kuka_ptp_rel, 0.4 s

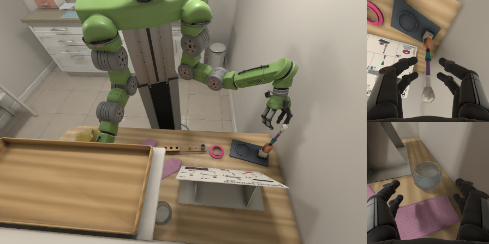R joints 31 -6 78 1 92 -88 13, 600 -247 881, 57 69 -45, 77 -64 1, 115, tips 18 -65 147, 18 65 147, -18 65 147, -18 -65 147. L joints 40 -12 88 51 70 -136 -77, 500 448 1059, 43 -4 -90, 11 99 1, 42, tips 18 29 146, 18 -29 147, -18 -29 147, -18 29 147. Torso joints 719. Base. Camera 795 -89 1706, -57 16 -81, 31 95 -3

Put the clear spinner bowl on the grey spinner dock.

R: PTP_REL {A1 -0.54, A2 1.37, A3 -1.67, A4 0.10, A5 -0.08, A6 0.39, A7 0.52}
L: PTP_REL {A1 -0.08, A2 0.02, A3 -0.02, A4 -0.01, A5 -0.07, A6 0.01, A7 0.04}
L: GRIP(42.3)
